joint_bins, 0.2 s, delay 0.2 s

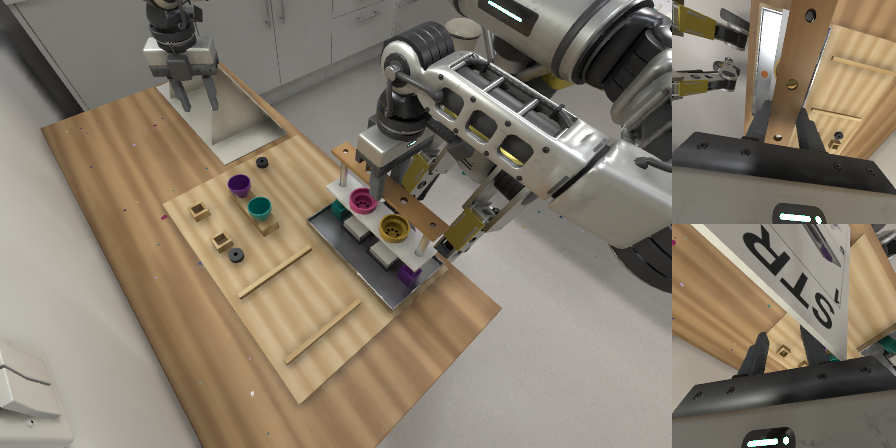R joints 88 27 -80 50 -97 96 -46, 597 -248 985, 0 0 -100, -93 37 0, 44. L joints 92 38 -85 114 95 -95 -2, 385 117 1002, 0 -1 -100, 98 21 0, 35. Torso joints 416. Base. Camera 627 380 1398, -28 -49 -83, -89 46 3

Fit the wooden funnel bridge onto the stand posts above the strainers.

128 128 128 128 128 128 128 103 127 128 127 128 126 129 128 58 128 128 128 128
